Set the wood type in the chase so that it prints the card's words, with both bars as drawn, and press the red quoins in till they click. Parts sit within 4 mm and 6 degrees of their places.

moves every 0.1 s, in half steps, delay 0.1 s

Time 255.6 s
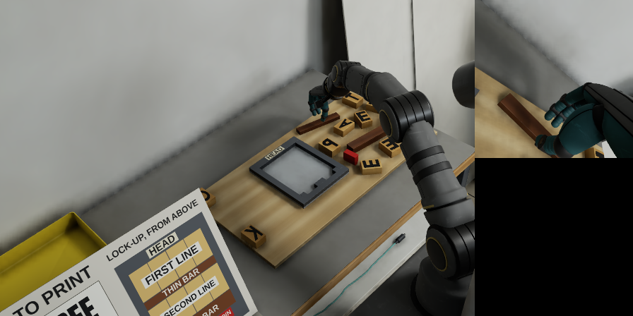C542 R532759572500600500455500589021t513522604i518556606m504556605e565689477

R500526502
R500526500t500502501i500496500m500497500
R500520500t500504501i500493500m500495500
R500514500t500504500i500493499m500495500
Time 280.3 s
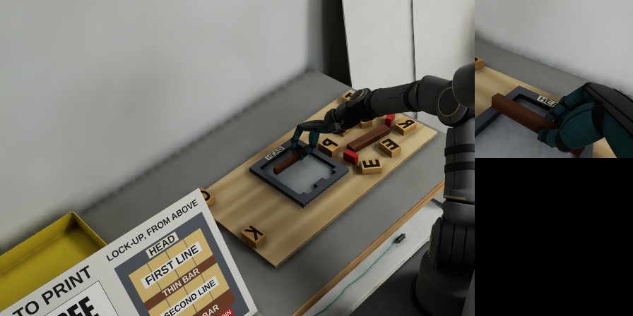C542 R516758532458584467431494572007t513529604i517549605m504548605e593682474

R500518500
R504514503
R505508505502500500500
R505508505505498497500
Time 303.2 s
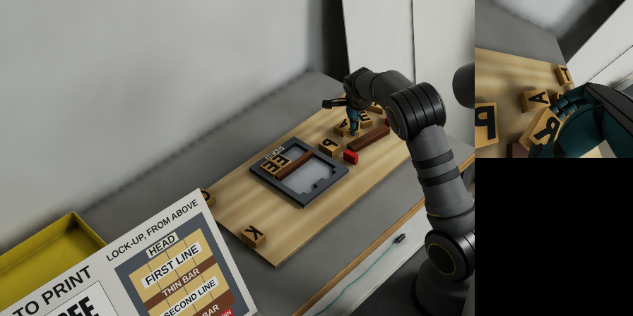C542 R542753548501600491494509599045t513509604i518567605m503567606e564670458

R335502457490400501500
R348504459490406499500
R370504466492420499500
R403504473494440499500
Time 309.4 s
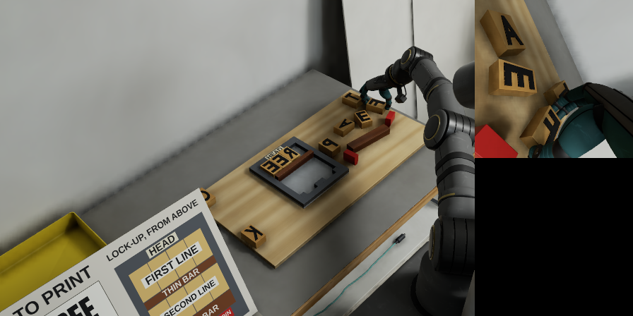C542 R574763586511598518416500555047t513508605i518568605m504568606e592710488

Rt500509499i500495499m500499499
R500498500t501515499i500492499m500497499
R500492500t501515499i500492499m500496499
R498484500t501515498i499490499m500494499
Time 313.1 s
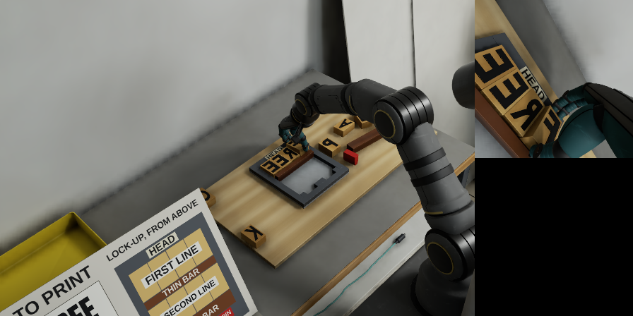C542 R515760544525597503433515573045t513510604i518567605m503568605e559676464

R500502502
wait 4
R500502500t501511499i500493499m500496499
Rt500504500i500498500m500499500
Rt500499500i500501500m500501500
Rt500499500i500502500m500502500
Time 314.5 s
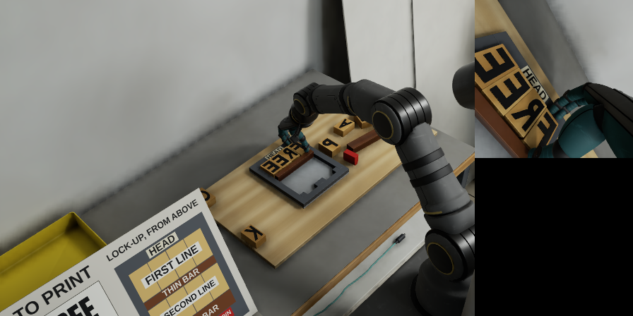C542 R515759544526597503433516573055t513505604i518572605m503572605e559677464

R543470525499512506500i500504500
R582466549500522512500t500499500i500501500
R615470568501530518500
R640480581501538522500
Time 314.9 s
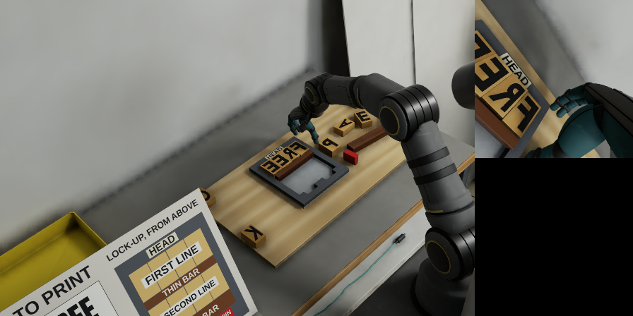C542 R527754551520598500441512580059t512503604i518575605m503575605e565675466

R649490587503540523500
R649504587503542523500
R641512582505540521500
R616514564506532517500
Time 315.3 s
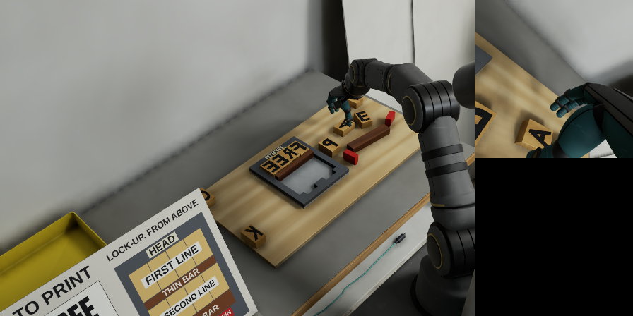C542 R552754566505600498462504592059t512503604i518575605m503575605e576679472

R580512544504522511500
R543508523
R517504511502504502500
hold
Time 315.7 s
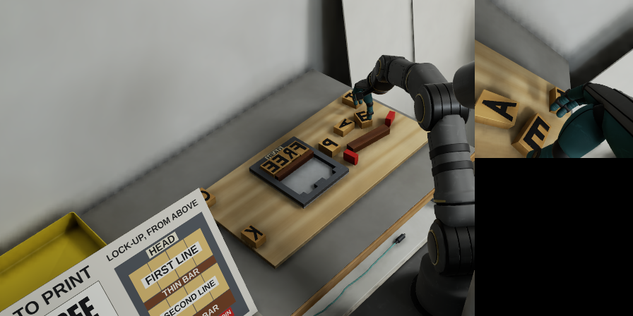C542 R563756572500600500471500596059t512503604i518575605m503575605e581682475

hold
hold
R498512500
R498526502
R498534502
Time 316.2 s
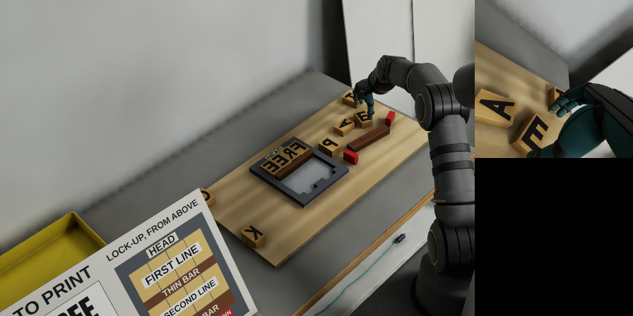C542 R563758572500600500471500596059t512503604i518575605m503575605e581682476

R500532500t500503500i500496500m500497500
R500522500t500506500i500494500m500495500
R500514500i500494500m500495500
Rt500505500i500495500m500495500
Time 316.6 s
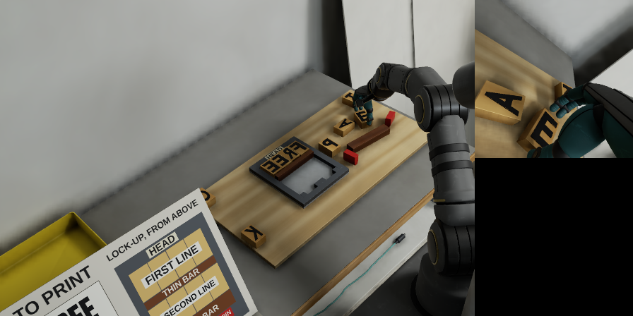C542 R563762573500600500471500596050t513508604i518570605m503571605e581684477

Rt500505500i500495500m500495500
Rt500499500i501500500m500495500
Rt500502500i500499500m500499500
Rt501509500i500496500m500499500
Rt501515499i499492499m500498499
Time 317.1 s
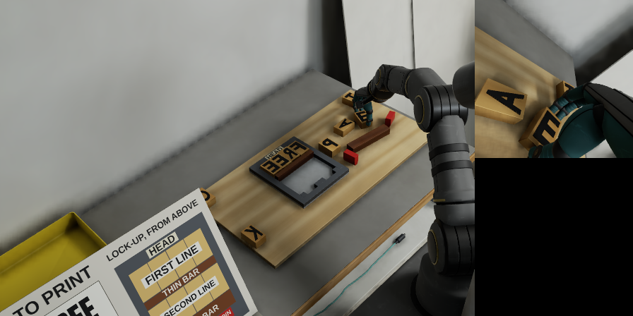C542 R563762573500600500471500596046t513510605i518568605m503568605e581684477

R500492500t501515498i500491499m500496499
R500484500t501515498i500490499m500494499
R498470498500498500500
R496460497500494500500t500514498
R491454491500484500500
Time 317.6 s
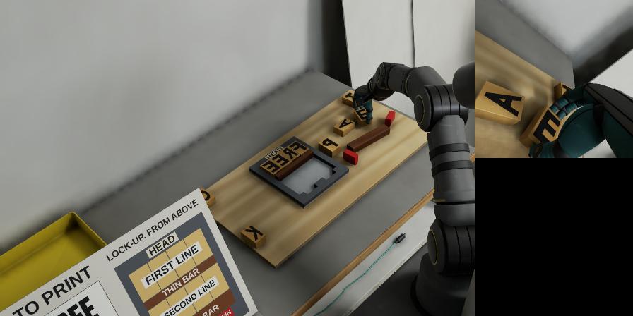C542 R563759572500600500470500596045t513510604i518568605m503568605e581683476

R486458486500472500500
R478472474498454498500
R467484465496438497500
R456494453496418497500
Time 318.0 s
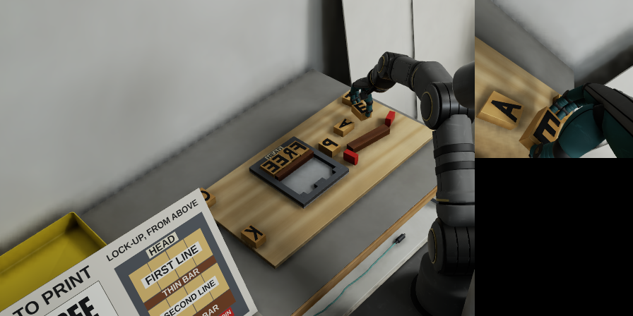C542 R560753569501600500452501588045t512510604i518567605m503568605e586681474

R447496446496402497500
R441498437496386497500
R436500430496376497500
R434500427497372495500
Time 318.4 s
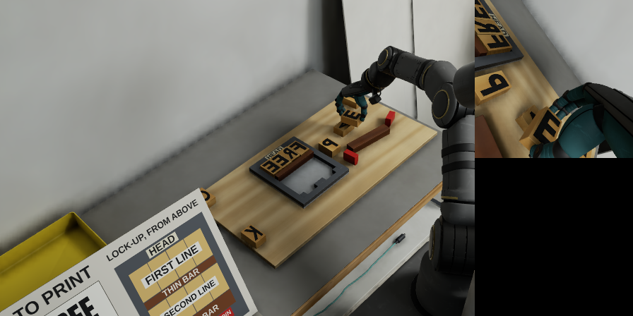C542 R550752559504600499410504544045t512510604i518567605m503568605e591686478

R432500425497372495500
R432500425499372494500
R432502425499370494500
R434502425501370494500
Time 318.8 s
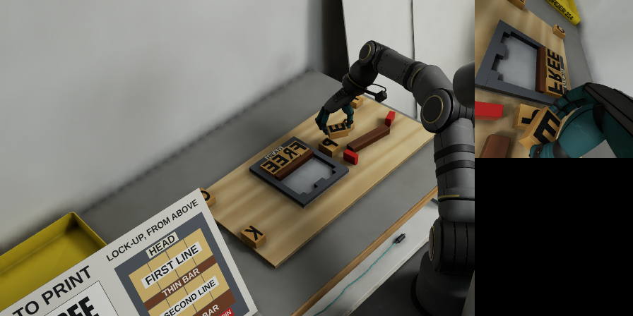C542 R537752545507600504410508458045t512510604i518567605m503568605e583695483

R435502424501370494500
R435502424503372494500
R433502423505372497500
R434500425505372497500
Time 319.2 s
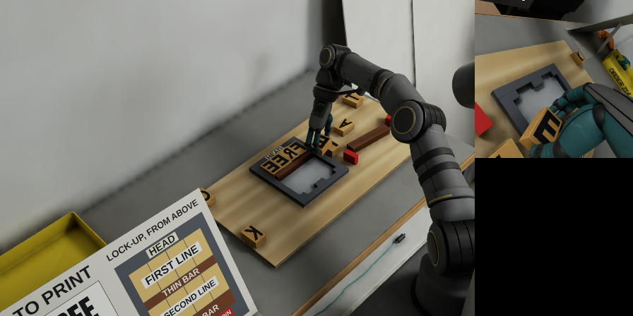C542 R527752533504599510458511410045t512510604i518567605m503568605e568700484

R436500426504376499500
R443502433504386499500
R450502442504400501500
R460504454502418500500
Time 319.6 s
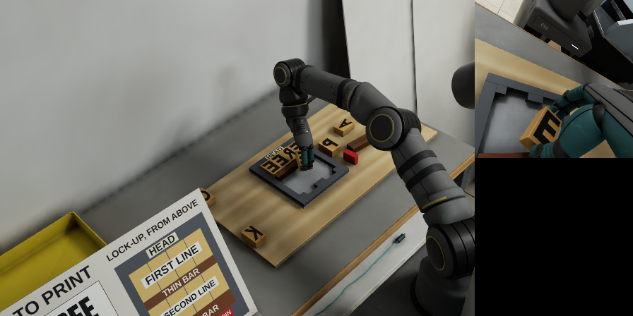C542 R516753521495599513530514406045t512510604i518567605m503568605e558697479

R469504463502436500500
R480504475502456500500
R486502484502472500500
R493500493500484500500
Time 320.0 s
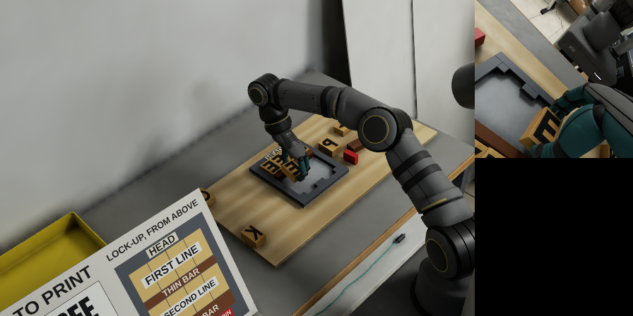C542 R510753514490599512563516424045t512510604i518567605m503568605e555694477

hold
R500500500
hold
hold
R502508500500502500500e505506507
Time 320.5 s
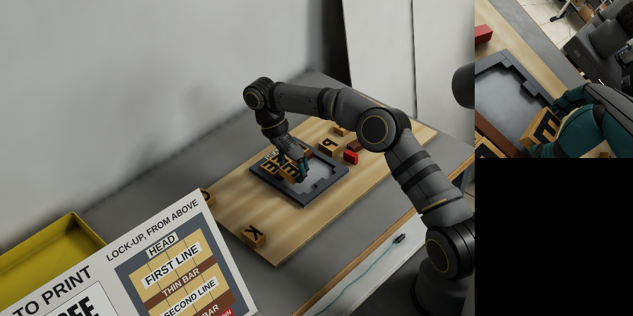C542 R510754514490599511567515427045t512510604i518567605m503568605e555695476

R502516500500502498500
R502524500
R500524500
R498522500
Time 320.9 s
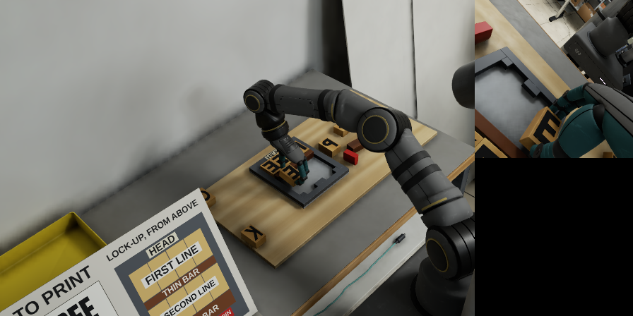C542 R510757514491599511567515427045t512510604i518567605m503568605e555696477

R496518501
R496510501
R498504500
hold
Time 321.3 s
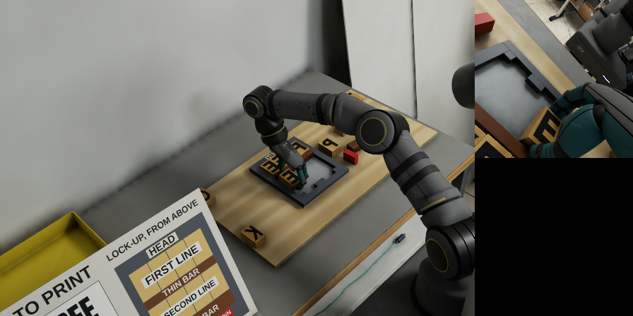C542 R509760514491599512566515427045t512510604i518567605m503568605e554698478

R500500500
hold
R500500500
hold
Rt501511499i499493499m500496499
R500500500t500504500i500498500m500499500
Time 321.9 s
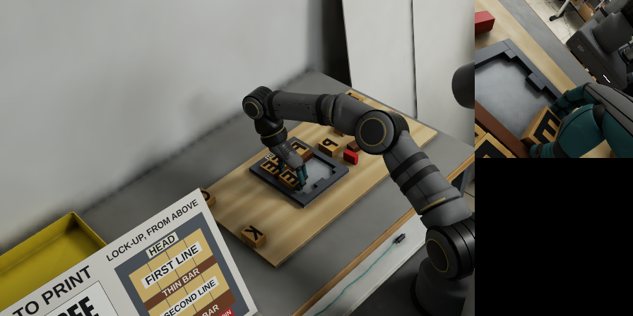C542 R509760514491599512566515427046t512509604i518568605m503568605e554698478

R500502500t500499500i500501500m500501500
Rt500499500i500501500m500501500
Rt500498500i500502500m500502500
Rt500498500i500502500m500503500
Rt500496500i500504500m500504500
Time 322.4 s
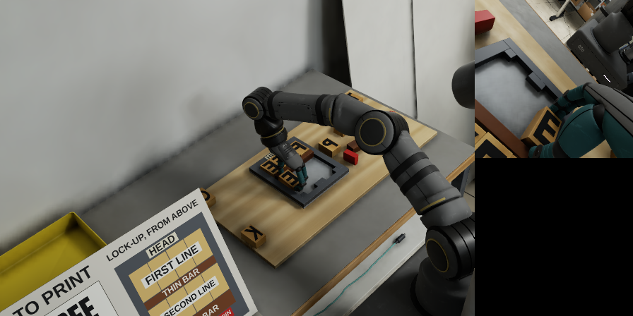C542 R509760514491599512566515427050t512507604i518570605m503571605e554698478

R502494500t500497500
R500488498500502500500t500499500
R494478489500512500500
R485470476498528498500t500503500i500497500m500497500
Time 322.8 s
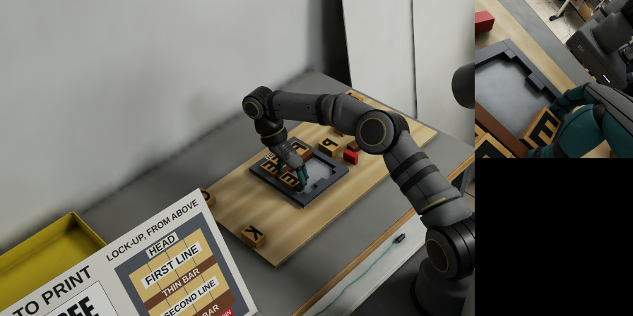C542 R509759513491599512565515425056t512505604i518573605m503573605e554697478

R469466451496554497500t500506500i500495500m500495500
R456470431492578497500i500495500
R445480411490598499500t500505500i500496500m500496500
R440488402488608500500m500498500
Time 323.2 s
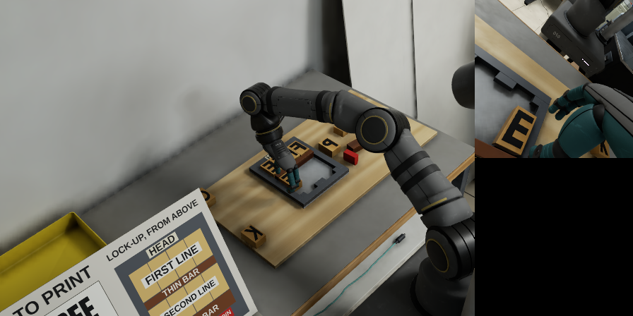C542 R503754504497599512537512408046t512510604i518568605m503569605e556693476

R437496396488614502500t500501500m500498500
R437502396487614504500t500503500i500497500
R440508400487610504500t500501500i500499500
R447512409489602506500
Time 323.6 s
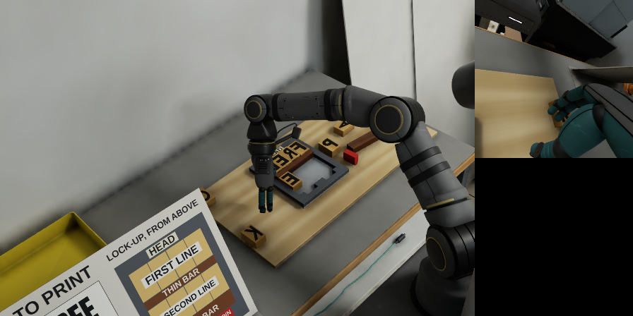C542 R491754483502600505462505408040t513513604i518565605m503567605e563682472

R460512431491580507500t500499500i500501500
R473510453495554505500
R485506478497528504500
hold
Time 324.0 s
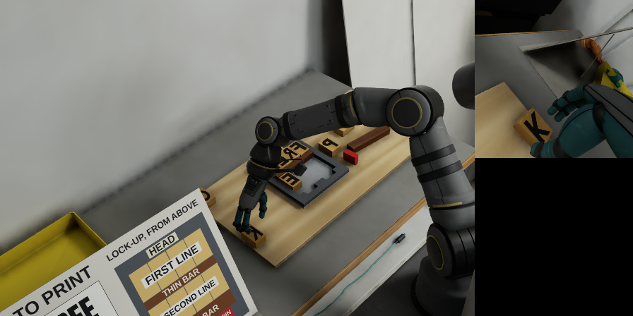C542 R485755473501600500430501428041t512512604i518566605m503567605e566675466

hold
hold
R500514500
R500526500
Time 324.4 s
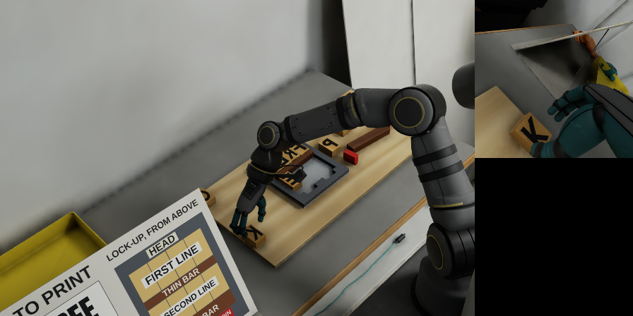C542 R485757473500600500429500430042t512512604i518566605m503567605e566675467

R500534500
R500532500500502500500t500503500i500497500m500497500
R502522500t500505500i500495500m500495500
R502514500t500505500i500495500m500495500
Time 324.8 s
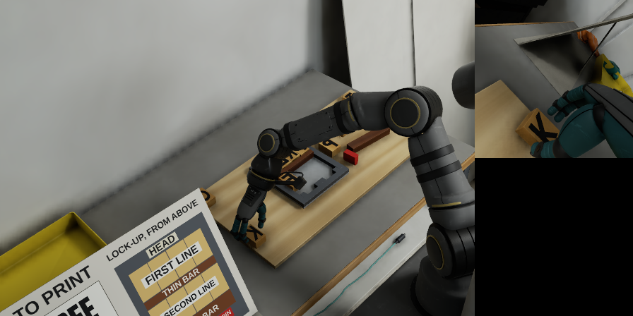C542 R484762473500600500428500430037t513514605i518564605m503564605e565678468

Rt500505500i500495500m500495500
Rt500504500i500495500m500495500
Rt500499500i500497500m500495500
Rt500503499m500499499
Rt501510498i500496499m500499499
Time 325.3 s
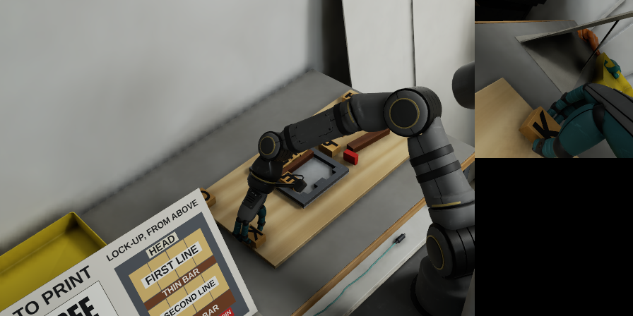C542 R485763473500600500428500430031t513516605i518559606m503559606e565678469

R500498502t501516497i499493498m501498499
R500492500m501496499
R500484500i500491498m500494498
R503470505i500490498
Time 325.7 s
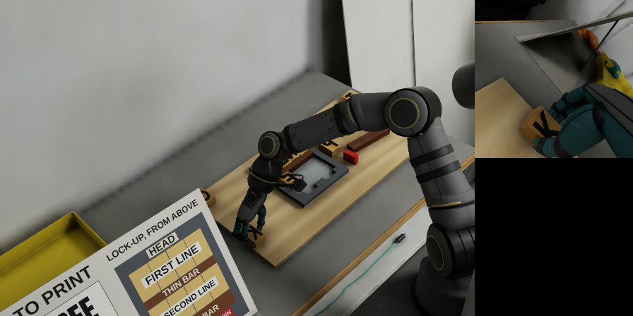C542 R484762473500600500428500430028t513519604i517560605m504560605e566677468

R510460514498500502500
R526454540495500505500
R547458568493500507500
R568470601488502510500
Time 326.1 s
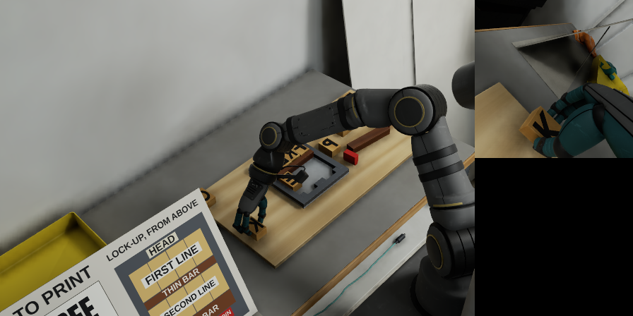C542 R488754478498600498428497430028t513518604i518559605m503559605e570676468

R583484624486502514500
R591496637485502516500
R593502637486502514500
R591506633486502514500
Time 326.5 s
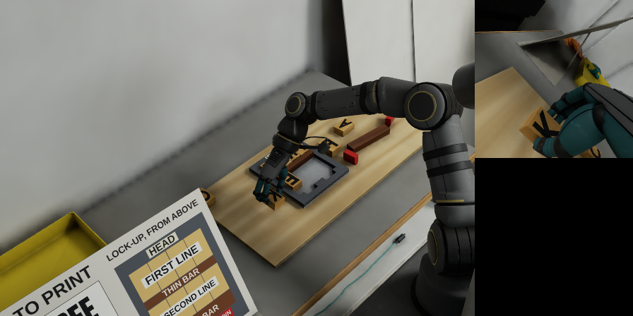C542 R501752498489599491428486432028t513518604i518559605m503559605e579683476

R585508624488502512500
R566508599490502511500
R547506568493502507500
R523504534
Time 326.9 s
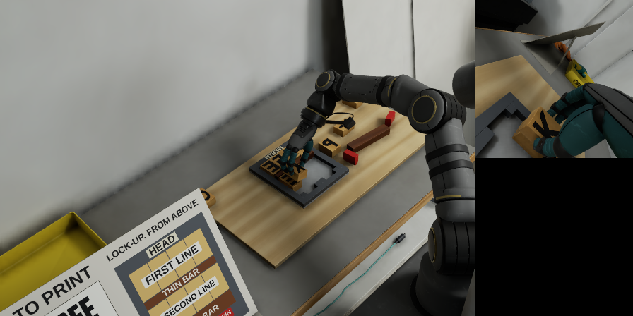C542 R516753520481597483429475435028t513518604i518559605m503559605e582695483

R510502514
hold
hold
hold
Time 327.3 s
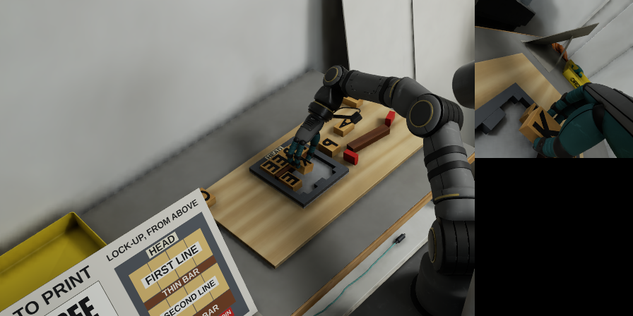C542 R517754521481597482429474435028t513518604i518559605m503559605e581696484

R498508498502500498500
R499516496502502498500
R500522498
R500522500
R498520500
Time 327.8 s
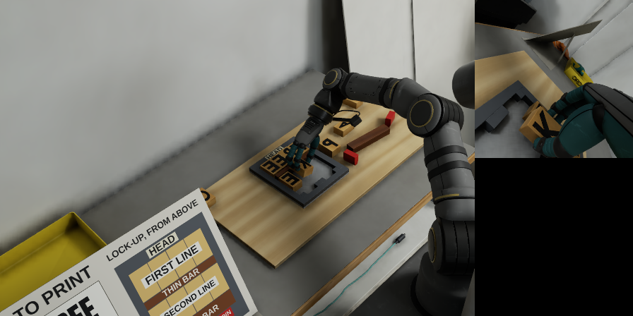C542 R517757521481597483428475435028t513518604i518559605m503559605e582697484

R494516501
R494510501
R496506499
hold
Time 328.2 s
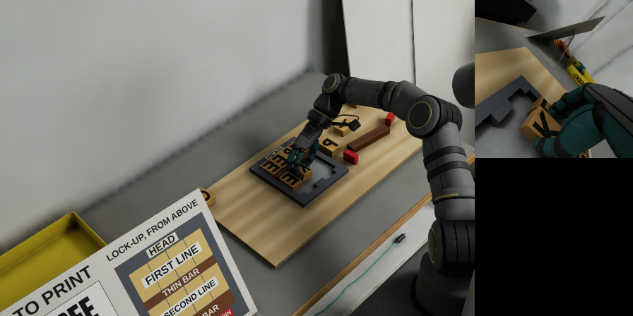C542 R516759521481597483428475435028t513518604i518559605m503559605e581698485

hold
hold
R500500500t501510498i500493498m500497499
R500502500t500504500i500498500m500499500
Rt500499500i500501500m500501500
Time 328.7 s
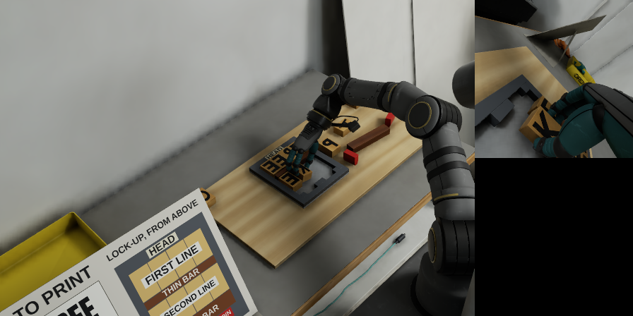C542 R516760521481597484428475435029t513518605i518559605m503560605e581698485

Rt500499500i500501500m500501500
Rt500499500i500502500m500502500
R500500500t500498500i500503500m500503500
R500496500t500497500i500504500m500504500
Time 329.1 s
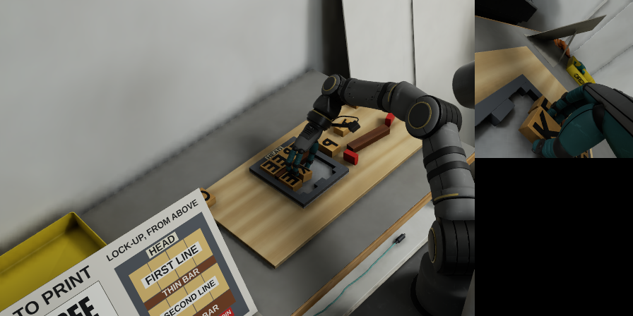C542 R516760521481597483428475435033t512516605i518561605m503562605e581698485

R502488502502502500500t500498500m500502500
R508478511502512498500t500497500i500504500m500504500
R520470525503526496500
R539468552503552492500
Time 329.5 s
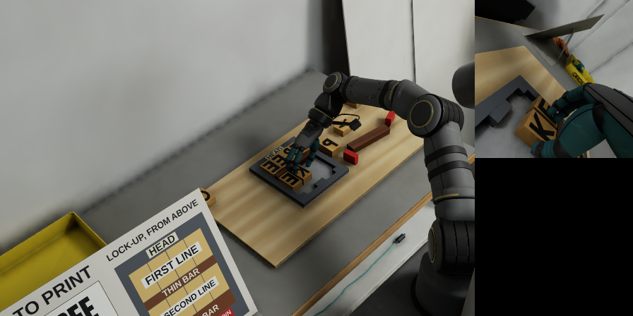C542 R518756524481597486422477442041t512512605i518566605m503566605e583695484

R560470576506578489500
R573478596506598485500
R581488605505608482500
R582498611501612482500
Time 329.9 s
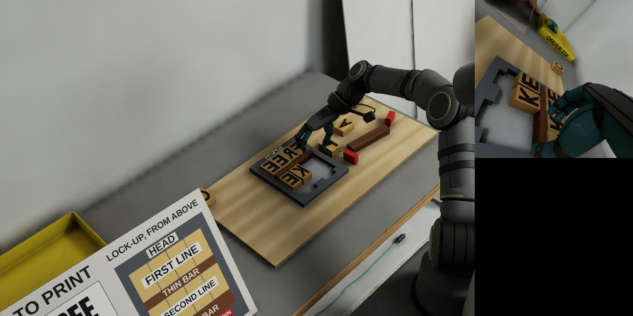C542 R529753538486599498402485488042t512512605i518566605m503567605e590686478

R584504614499614482500
R581508609496610483500
R572510602496600485500
R555510579496578489500
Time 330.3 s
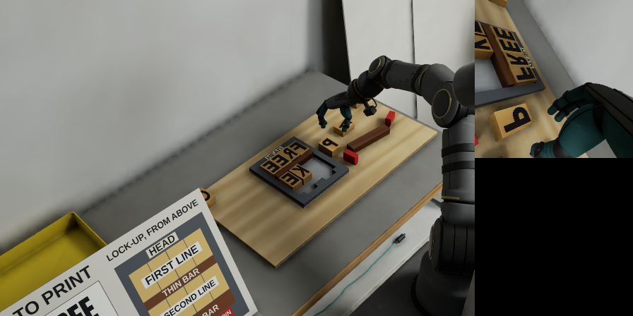C542 R545755560497600501419497558042t512512605i518566605m503567605e588682475

R536508556497554491500
R518506529499528496500
hold
hold
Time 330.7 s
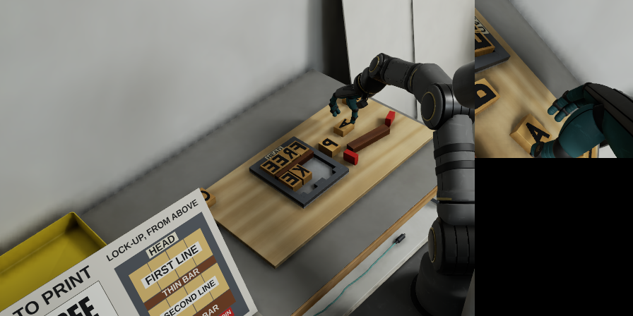C542 R549756565499600500430500571042t512512605i518566605m503567605e585683476

hold
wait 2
R500514500500500498500
R500526500
R498536500
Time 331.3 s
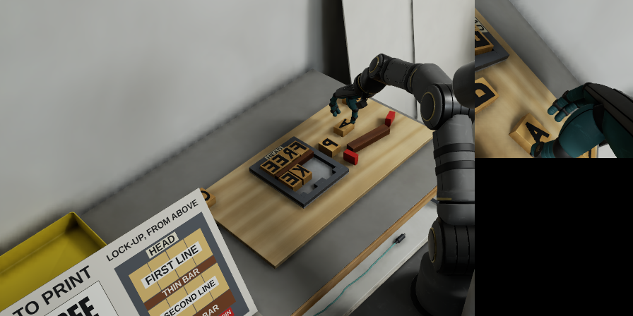C542 R549757565500600500430500571042t512512605i518566605m503567605e584684477

R498532500t500504500i500497500m501497500
R500522500t500507500i500495500m501495500
R500514500i500495500m500495500
R500506500t500505500i500494500m500495500
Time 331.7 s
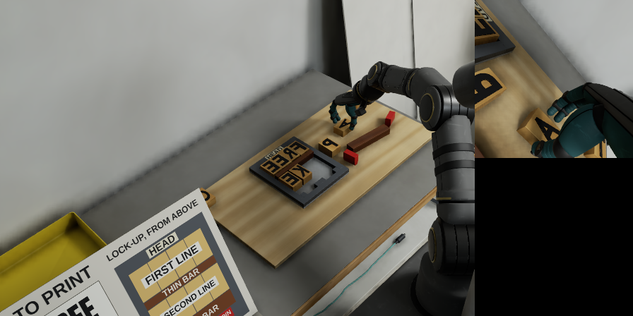C542 R549762565500600500430500571032t512517605i518562605m504562605e585685478

Rt500505500i500495500m500495500
Rt500501500i500499500m500499500
Rt501507498i500497499
Rt501512497i499493498m500498499
